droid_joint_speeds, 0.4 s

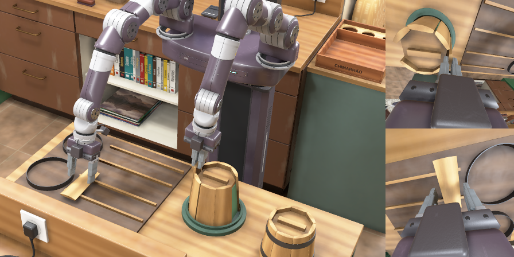R joints 4 64 25 57 4 20 -8, 599 -222 856, 25 1 -97, 1 -100 0, 64. L joints -5 53 -7 104 11 29 -5, 490 133 978, 0 -10 -100, 1 -100 10, 9. Torso joints 818. Base. Camera 1797 761 2149, -72 -36 -59, -47 88 3

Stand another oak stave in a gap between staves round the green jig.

[-0.02, 0.25, -0.08, -0.19, -0.09, 0.01, 0.10, 0.32, 0.00, 0.10, 0.05, -0.06, 0.04, -0.09, -0.04, 1.00, 0.000, 0.000, 0.000, 0.000]
